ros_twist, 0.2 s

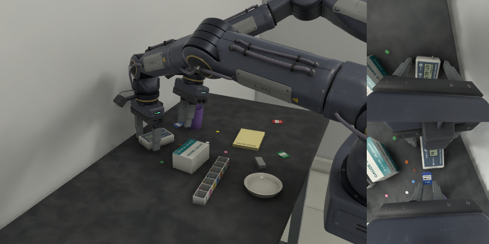R 632 23 52, 6 24 -97, 97 -25 0, 23. L 681 132 19, 2 4 -100, 97 -25 1, 84. Camera 1 771 527, 58 -69 -44, -77 -64 -2

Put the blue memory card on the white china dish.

right_twist: {linear: {x: -0.049, y: 0.011, z: 0.079}, angular: {x: -0.05, y: 0.01, z: 0.00}}
right_gripper: {position: 0.000}
left_twist: {linear: {x: -0.008, y: 0.000, z: 0.091}, angular: {x: 0.00, y: 0.00, z: 0.00}}
left_gripper: {position: 0.084}
